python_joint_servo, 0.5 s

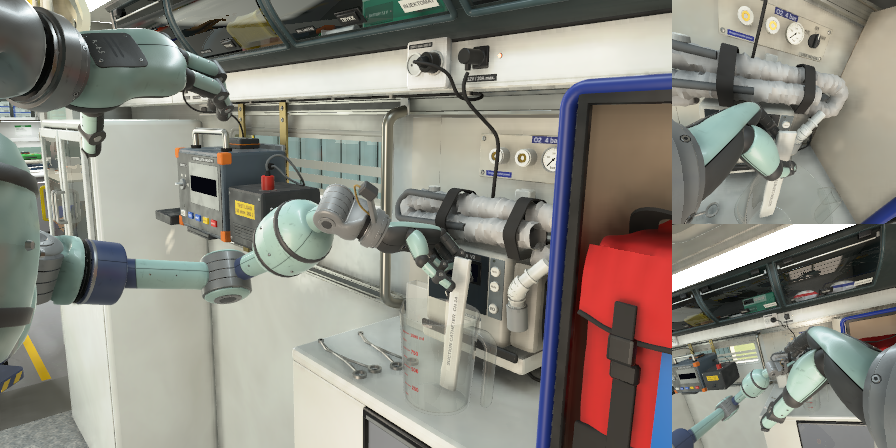R joints 81 21 -13 109 -88 83 -123, 411 -37 434, -25 81 -54, 76 51 42, 96, tips 15 -12 123, 21 106 124, 4 106 125, -13 107 122. L joints 68 47 -40 95 35 -72 94, 726 311 187, 62 -44 -65, -66 -74 -12, 15, tips 15 -26 124, 15 -68 126, 6 -44 71, -10 -41 64. Torso joints 451. Camera 651 -528 436, -13 97 -19, 99 14 0
right.servo_j([1.422, 0.362, -0.235, 1.896, -1.535, 1.454, -2.148])
right.gripper.move(0.096)
right.move_thumb(0.015, -0.012, 0.123)
right.move_index(0.021, 0.106, 0.124)
right.move_middle(0.004, 0.106, 0.125)
right.move_ring(-0.013, 0.107, 0.122)
left.servo_j([1.179, 0.813, -0.702, 1.657, 0.608, -1.256, 1.644])
left.gripper.move(0.015)
left.move_thumb(0.015, -0.026, 0.124)
left.move_index(0.015, -0.068, 0.126)
left.move_middle(0.006, -0.044, 0.071)
left.move_ring(-0.010, -0.041, 0.064)
torso.move(0.451)

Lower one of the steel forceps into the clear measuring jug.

left.servo_j([1.189, 0.867, -0.667, 1.711, 0.662, -1.298, 1.629])
left.gripper.move(0.020)
left.move_thumb(0.015, -0.023, 0.124)
left.move_index(0.015, -0.071, 0.126)
left.move_middle(0.006, -0.044, 0.074)
left.move_ring(-0.010, -0.040, 0.066)
